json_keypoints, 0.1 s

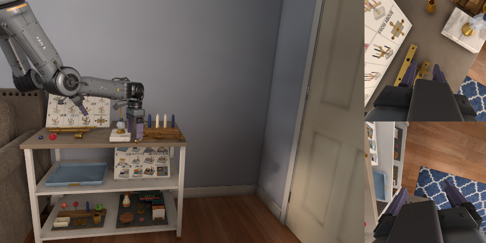R 533 -34 879, 0 0 -100, 0 -100 0, 94. L 445 515 876, 46 -5 -89, -11 -99 -1, 44. Base. Camera 51 -1058 1225, 58 78 -24, 81 -59 5
{"right": {"points": [533.2, -33.6, 998.9, 533.3, 23.5, 879.0, 533.3, -90.5, 878.9]}, "left": {"points": [390.2, 520.9, 982.3, 441.5, 483.7, 875.5, 448.6, 547.2, 876.0]}, "base": [0.0, 0.0, 0.000]}

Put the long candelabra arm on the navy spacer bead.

{"right": {"points": [532.9, -33.6, 999.1, 532.9, 23.4, 879.1, 532.9, -90.6, 879.1]}, "left": {"points": [358.9, 569.1, 957.4, 405.3, 527.2, 850.1, 418.5, 589.7, 850.4]}, "base": [0.1, -0.1, 0.000]}
